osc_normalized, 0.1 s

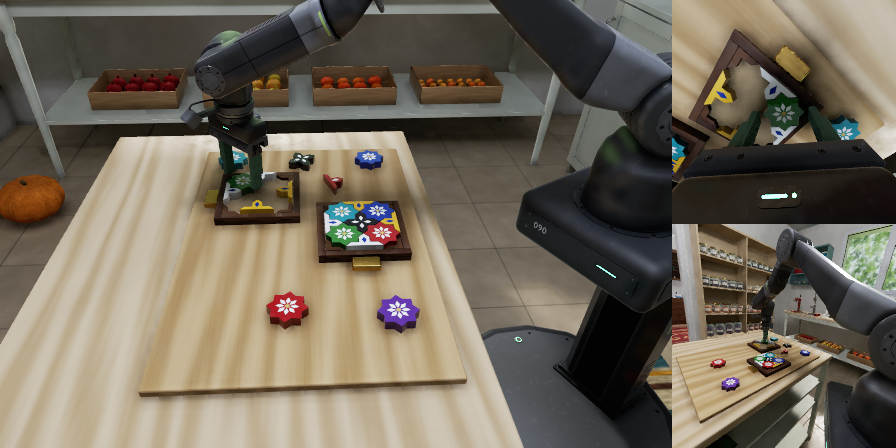R 557 -477 52, 0 0 -100, 31 -95 0, 70. Base. Camera 839 334 566, -42 -68 -60, -86 51 1

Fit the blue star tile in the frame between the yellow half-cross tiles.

[-0.052, 0.008, 0.028, 0.000, 0.000, 0.000, -0.26, 0.000, 0.000, 0.000]
